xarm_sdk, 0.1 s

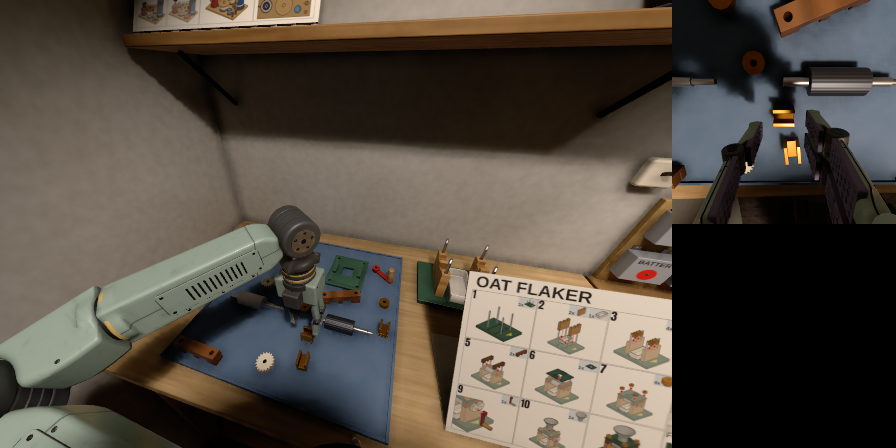R 547 73 87, 0 -1 -100, -28 -96 1, 45. Base. Camera 245 1 550, 83 1 -56, 1 -100 0
arm.set_servo_cartesian([546.7, 73.4, 87.4, 179.6, 0.0, -16.2])
arm.set_gripper_position(317)
base.move(0.0, 0.0, 0.0)

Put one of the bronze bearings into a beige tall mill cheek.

arm.set_servo_cartesian([546.7, 73.4, 74.9, 180.1, 0.1, -16.2])
